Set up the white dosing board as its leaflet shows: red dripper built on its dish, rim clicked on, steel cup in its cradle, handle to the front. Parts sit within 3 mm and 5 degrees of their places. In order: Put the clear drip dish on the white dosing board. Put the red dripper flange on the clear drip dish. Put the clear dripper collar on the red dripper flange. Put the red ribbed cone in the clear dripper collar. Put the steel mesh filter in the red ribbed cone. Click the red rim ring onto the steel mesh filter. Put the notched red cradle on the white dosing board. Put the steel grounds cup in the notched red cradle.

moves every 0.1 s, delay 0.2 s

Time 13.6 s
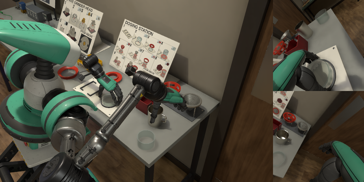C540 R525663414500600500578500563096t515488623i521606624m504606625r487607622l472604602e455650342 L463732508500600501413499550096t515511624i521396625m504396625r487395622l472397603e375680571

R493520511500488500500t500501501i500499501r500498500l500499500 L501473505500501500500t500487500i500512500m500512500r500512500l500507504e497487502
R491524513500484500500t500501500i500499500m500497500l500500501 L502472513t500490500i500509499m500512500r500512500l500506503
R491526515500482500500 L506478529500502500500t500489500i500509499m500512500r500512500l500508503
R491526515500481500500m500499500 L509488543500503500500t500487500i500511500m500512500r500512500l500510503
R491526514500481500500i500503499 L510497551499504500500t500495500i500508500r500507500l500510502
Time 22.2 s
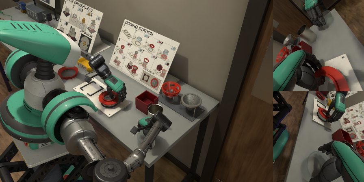C540 R509728442500600500460500592096t515490624i521601626m504603625r488604622l472601604e482666349 L473729503502600507413498550020t515471625i521435625m505436625r488440622l473438609e389677570

Rt500505501i500498500m500495500r500495500l500496502 Lt500496499i500502500m500501500
Ri500498500 Lt499500500i500501500m500501500
Rt500505500m500495500r500495500l500496502 Lt500501500i500499500m500499500r500499500l500499500
Rt500504500m500495500r500495500l500495502 Lt500502500i500498500m500498500r500498500l500498500
Rt500504500i500504498m500495500r500495500 Lt500502500i500497500m500497500r500497500l500497500
Rt500504500i500505498m500495500r500495500l500496501 Lt500503500i500497500m500497500r500496500l500496500
Rt500504500i500509498m500495500r500495500l500495501 Lt500508500i500491500m500492500r500489500l500489500
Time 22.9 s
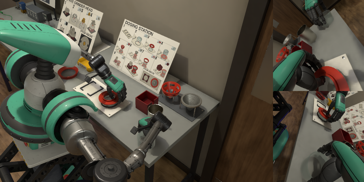C540 R509728442500600500460500592084t515497625i521595627m504597625r488597622l472595607e482666349 L473729503502600507413498550023t515473625i521434625m504435625r488439622l473437609e389677570

Rt500499500m500495500r500495500l500492501 Lt500508500m500492500r500488500l500488500
Rt499500500m500499500r500501500l500496501 Lr500490500l500490500
Rt499502500i500503499r500502500l500507499
Rt500504500m500501500
hold
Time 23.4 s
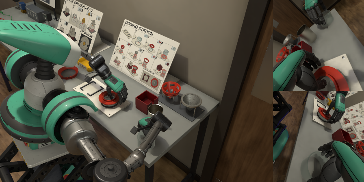C540 R509728442500600500460500592083t515498624i521601626m504591625r488590622l472585609e482666349 L473729503502600507413498550041t515481625i521425625m504425625r488426622l473424609e389677570

Ri500501500m500499500
Rm500498500
hold
Rr500499500l500499500
Rm500497500
R500496500t500506501i500498501m500496500 L499495500
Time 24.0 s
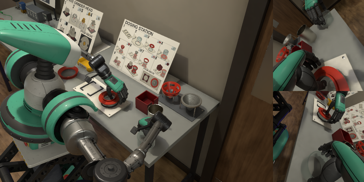C540 R509728442500600500460500592082t515500624i521602625m504593625r488592622l472594607e482666349 L473729503502600507413498550043t515482625i521424625m504425625r488424622l473422609e389677570

R500489500t500511501i500495501m500495500 L499486499e500490500
R495481507500499500500t500512501 L497476502
R487476519500497500500i500498501m500494500 L493470508500498500500
R478476532500495500500 L486471519500495500500
R472478542500493500500m500493500 L477476531499492500500
R468481546501493501500t500508500 L470482539499490501500
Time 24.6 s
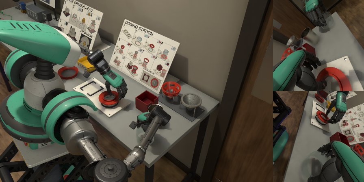C540 R507722445500600500458500591076t516503625i521596627m504593625r488592622l472593607e484666350 L472720504502600507413498549043t515482625i521424625m504425625r488424622l473422609e387673570

R467484548501492501500 L467486542499489501500
R467486547500492500500 L466488543499489501500
R467486547500492500500e537514549 L466489544499488501500
R467487547501492500500e533509555 L466489544499488501500
R467488548501491500500t498508500m501492499 L466489544499487500500
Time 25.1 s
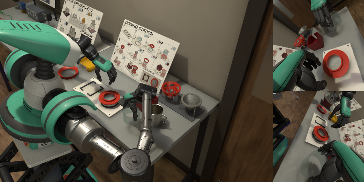C540 R491713468500600500446500584076t516503625i521596627m503594626r488592622l472593607e502675367 L457711523501600506406499533043t515482625i521424625m504425625r488424622l473422609e360671570

R466492548501492500500 L466490544499487500500
R466493548501492500500 L467489544499487500500
R467497546501493500500e510502562 L467489543499487501500
R469502544501494500500e504501558 L466489543499487501500
R474508536501495500500e500502546 L466489543499487500500e473504476
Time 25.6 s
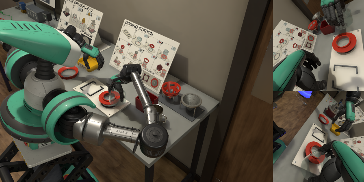C540 R474707492500600500435500576076t515503625i521596627m504594625r488592622l472593607e516679399 L440705546500600504401500511043t515482625i521424625m504425625r488424622l473422609e333671558

R483513524 L467489543499488500500
R492512512 L467489543499488500500
R498506504t500509500i500499500r500499500l500500501 L467489542499489500500
L468491541499490500500
L469495540500491500500e492504490
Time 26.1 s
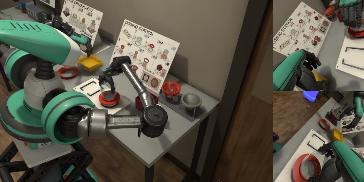C540 R463711508500600500429501571076t515503625i521596627m504594625r488592622l472593607e516681419 L422700569500600501401500488043t515482625i521424625m504425625r488424622l473422609e319672546

L474501534500493500500
L482506523500495500500
L491508512
L497505505
hold
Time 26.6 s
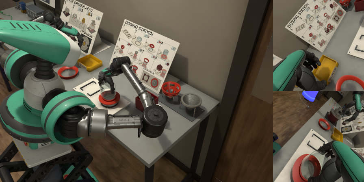C540 R462711509500600500429500571076t515503624i521595627m504594625r488591622l472593608e516681419 L408699587501600500403501474043t515482625i521424625m504425625r488424622l473422609e315673540

hold
L500499499
hold
hold
L500499499
hold
L500499499
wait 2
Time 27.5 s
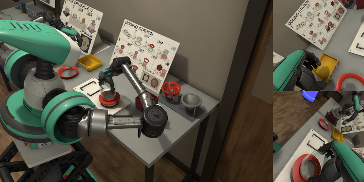C540 R462711509500600500429500571076t515503624i521595627m504594625r488591622l472593608e516681419 L407700587500600500404500473043t515482625i521424625m504425625r488424622l473422609e315673540

R501503498
R502506497501500499500
R502506497
R502504498501500499500
R501505498
R500507499
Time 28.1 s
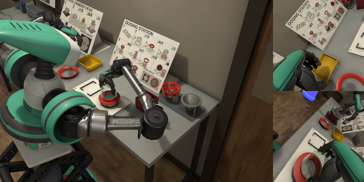C540 R463714508501600501429500571076t515503624i521595627m504594625r488591622l472593608e516682418 L407700587500600500404500473043t515482625i521424625m504425625r488424622l473422609e315673540

R499507500
R500506500
R500505500
R500505499
hold
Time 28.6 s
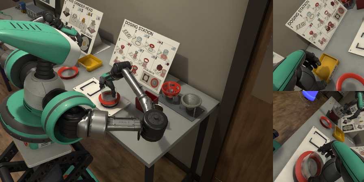C540 R463717508501600502429500571076t515503624i521595627m504594625r488591622l472593608e516683417 L407700588500600500404500473043t515482625i521424625m504425625r488424622l473422609e315673540

hold
hold
Rt500505500m500495500 L509499496
Rt500501500m500500501 L519499490
Rt500499500i500501500m500501500r500501500l500501500 L532499483500501500500
Rt500498500i500502500m500502500r500502500l500502499 L542499478
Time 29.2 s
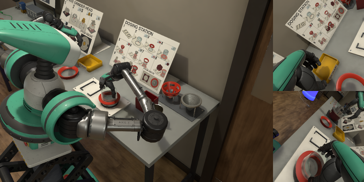C540 R463718507502600502429500571076t515503624i521595627m504594625r488591622l472593608e516684417 L408700587500600500404500473043t515482625i521424625m504425625r488424622l473422609e315673541

R500501500t500498500i500503499m500502499r500503500l500503499 L548499475500501500500
R500499500t500497500i500502499m500503500r500504500l500503499 L550499474500501500500
R500490500t500489500i500505499m500507500r500510500l499510495 L550499474
R501480499t500489499i500509497r500509500 L550499473500501499500
R505472497500501500500t500493499r500507500l500506497 L550499473
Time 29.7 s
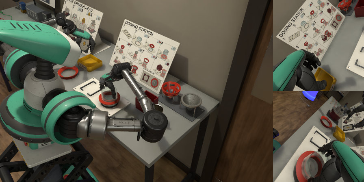C540 R463718507502600502429500571082t515500624i521597627m504597625r488594622l472595607e516684417 L429699576500600500403500475043t515482625i521424625m504425625r488424622l473422609e326670553

R511469493500504500500t500499500 L550499473500502499500
R524473485500508501500 L550499474e549494521
R536480476500511501500i501504499 L550499474
R544486471499513501500i501503499 L550498473501501499500
R546491469499515500500i500501500 L550500472
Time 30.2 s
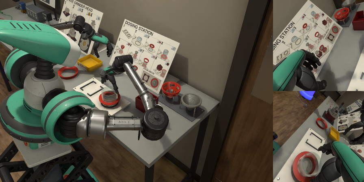C540 R466706505502600502432500573096t515490624i520602626m504603625r488604622l472602603e517679413 L453699564500600500403500477043t515482625i521424625m504425625r488424622l473422609e349669566

R547492470499516500500 L550499474500502499500
R547493470499516500500e489492456 L550499474e554494501
R547493470499516500500e487491459 L550499474500501499500e552493497
R547493469499517500500 L550499474501501499500e553494492
R547493469499516501500 L550498474501502499500e551496488
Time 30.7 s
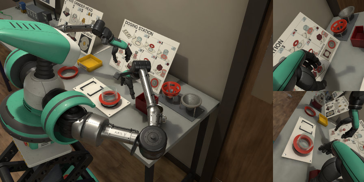C540 R492700489501600501456499590096t515490624i521603625m504603625r488604622l472603603e513676389 L482699549501600500402501479043t515482625i521424625m504425625r488424622l473422609e378667571

R546494469499515500500 L549499474e552496483
R545496471499514500500 L550499474500501499500e548496480
R541500473499512500500 L550499474500501499500e547497476
R530507480500507500500 L550499475500501499500e546497472
R518511488500503500500 L550500475500501499500e544498468
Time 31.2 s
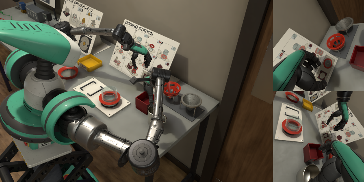C540 R516697473500600500482500598096t515490624i521603625m504603625r488604622l472603603e506673372 L508699536501600500402501482043t515482625i521424625m504425625r488424622l473422609e406664564

R507508495 L550503475501501498500e542500464
R502502499 L548509476501501498500e539503461
L542519479500501499500e533508462
L534527484500501499500e526512467
L522528491
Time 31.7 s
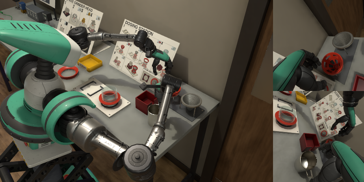C540 R525700468499600500489500599096t515490624i521603625m504603625r488604622l472603603e503673368 L534700522501600500401501484043t515482625i521424625m504425625r488424622l473422609e429664546

L511523497
L503513501
R499499500
L500500501
hold
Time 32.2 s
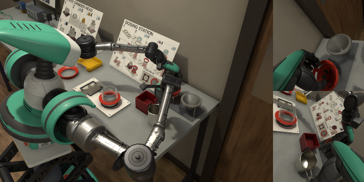C540 R525700468500600500489500599096t515490624i521603625m504603625r488604622l472603603e503673368 L545712517502600500401502485043t515482625i521424625m504425625r488424622l473422609e437669535

hold
Lt500506501i500491500m500496500r500499500
Lt500524499i500473496m499481499r500490500l499495499
Lt498540493i500461491m499467495r500476498l498484497
Lt500544483i500458483m500454485r500457489l498470490
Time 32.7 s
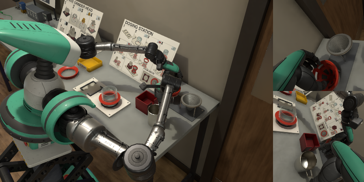C540 R525700468500600500489500599096t515490624i521603625m504603625r488604622l472603603e503672368 L545712517502600501401502485050t515486625i521419625m504422625r488423622l473422609e437669536

Lt500532482i500472485m500467486r500460485l497462479
Lr500474488l499473481
Lt501507493m500492495r500487492l500486487
Lr500494496l500494492
L499501500t501497502i500502502m500502502r500503503l502503503
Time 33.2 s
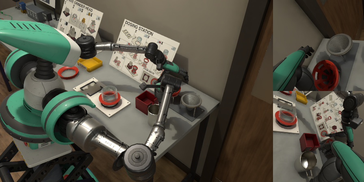C540 R525700468500600500489500599096t515490624i521603625m504603625r488604622l472603603e503672368 L545712517502600501401502485096t514536607i521371607m504374611r487374608l469379589e437669536

L501509500t500491507i500508507m500509508r500511508l502509509
L502518500t500488510i500511510m500512510r500513510l502512511
L502521499t500490508i500512509m500512509r500512509l500505505
L501516500500500499500t500493505i500511508m500506504r500505503l500503503
L500509500t500495502i500507504m500506503r500504502
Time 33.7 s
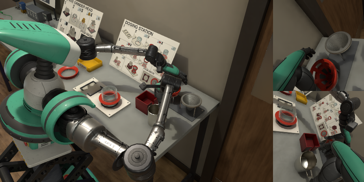C540 R525700468500600500489500599096t515490624i521603625m504603625r488604622l472603603e503672368 L545717517502600500401502485096t515527615i521379615m504380618r487382615l472389597e438671535

Lt500496502i500504502r500502501
Lt500497502i500504502
Lt500487504i500511504m500507502
Lt500503499i499500500m500500501
R500499500 Lt500498501i500499500m500499500r500504502l499502501
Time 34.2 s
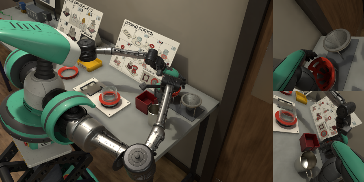C540 R525700468500600500489500599096t515490624i521603625m504603625r488604622l472603603e503672368 L545720517503600500401503485096t515518620i521390622m504388622r488387618l472392600e438673535

R500494500500501499500 Lt500498501i500499500m500499500r500507503l500504503
R500492500 Lt500496502i500504502m500505502r500505503l500506504
R499498500 Lt500497502i500505503r500504501l500504502
R499505500 Lm500504502r500505500l500503502
R500506499 Lt500497501i500503501m500504501r500505500l499500500
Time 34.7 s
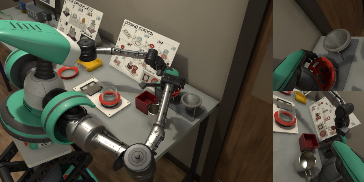C540 R525698468500600500490500599096t515490624i521603625m504603625r488604622l472603603e503672368 L545720517503600500401503485096t515513622i521394624m504392624r488393621l472397603e438673535

Lt500496501i501500500m500506500r500506500l500499499
Lt500501500i500498500r500506500l500499500
Lm500505500r500505500
Lt500493502i500501500m500501500r500501500l500501501
Lt500486503i500504501l500504502
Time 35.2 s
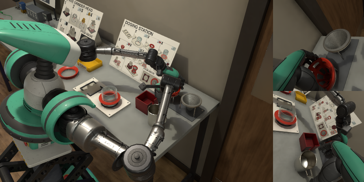C540 R525700468500600500490500599096t515490624i521603625m504603625r488604622l472603603e503672368 L545720517503600500401503485096t515512623i521396625m504399625r488402621l472398603e437673535

Lt500486503
L500498500i500504502m500504501r500503501l500503502
L500491500t499492502m500506501
L500480500r500503501
L499464499500501500500
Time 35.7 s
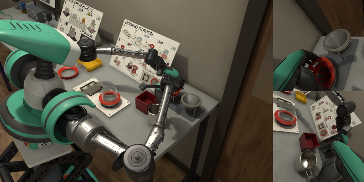C540 R525700468500600500490500599096t515490624i521603625m504603625r488604622l472603603e503672368 L545720517503600500401503485095t516507624i521397625m504398625r488402622l472402606e438673535

L497454499500502500500e499477500
L489453498500506500500e494477508
L479460498500510500500e487483518
L464472497500514500500e474492533
L450484496500516500500
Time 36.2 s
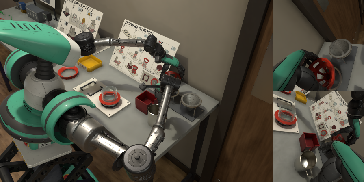C540 R525700467500600500490500599096t515490624i521603625m504603625r488604622l472603603e503673368 L543701517503600500401503490095t515508624i521398625m504399625r488403622l472404607e437665536

L442493495500518501500
L441496495500520501500
L441497494500521501500
L441498494499521501500e461508527
L441498494499521501500e461506523
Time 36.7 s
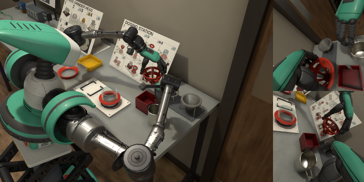C540 R525700468500600500490500599096t515490624i521603625m504603625r488604622l472603603e503673368 L520694514504600500402503517094t515508624i521398625m504399625r488403622l472404607e420665555

L441498494500520501500
L441498494500520501500
L441499494500519502500
L442501494499518502500t498492501m501504500r500501500
L445506494499516501500e461507509
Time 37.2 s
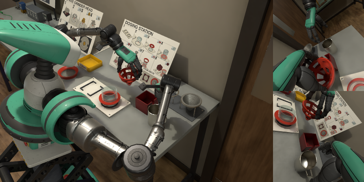C540 R525700468500600500490500599096t515490624i521603625m504603625r488604622l472603603e503673368 L487693511504600499416503554094t515508624i521398625m504399625r488403622l472404607e399669567

L455515495500512501500
L469522497500507501500
L485525498
R500500500 L495523499t501493502i499503501
L499514500500501501500
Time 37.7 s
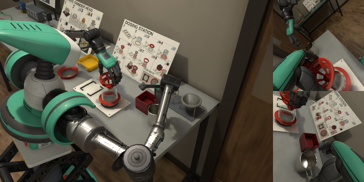C540 R525700468500600500490500599096t515490624i521603625m504603625r488604622l472603603e503673368 L464699508503600498429503570094t514507624i521398625m504399625r487403622l472404607e381674571

hold
L500500500
hold
L500501500499500501500
L499505500498500502500
L499509500497500502500
